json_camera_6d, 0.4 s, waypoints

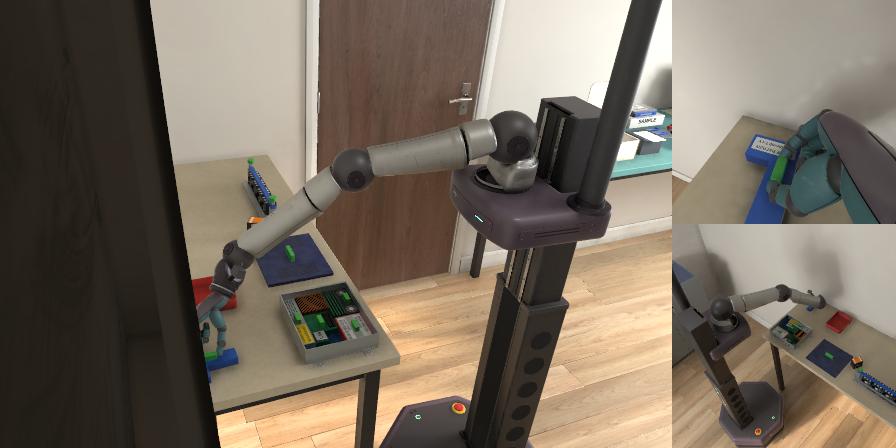R -289 296 1290, 21 98 -3, -91 18 -37, 13, tips 15 27 124, 15 67 125, 6 44 72, -10 40 63, -21 39 57. Base. Camera 1801, 3 -86 -50
{"arm": {"position": [-0.289, 0.296, 1.290], "rotation": [0.351, -0.108, -0.930, -0.913, 0.181, -0.366], "gripper": 0.013, "thumb": [0.015, 0.027, 0.124], "index": [0.015, 0.067, 0.125], "middle": [0.006, 0.044, 0.072], "ring": [-0.010, 0.040, 0.063], "little": [-0.021, 0.039, 0.057]}, "base": [0.000, 0.000, 0.000]}

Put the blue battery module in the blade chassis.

{"arm": {"position": [-0.284, 0.261, 1.271], "rotation": [0.260, -0.098, -0.961, -0.955, 0.118, -0.271], "gripper": 0.000, "thumb": [0.016, 0.040, 0.121], "index": [0.017, 0.054, 0.122], "middle": [0.006, 0.044, 0.067], "ring": [-0.010, 0.040, 0.058], "little": [-0.020, 0.040, 0.054]}, "base": [0.000, 0.000, 0.000]}
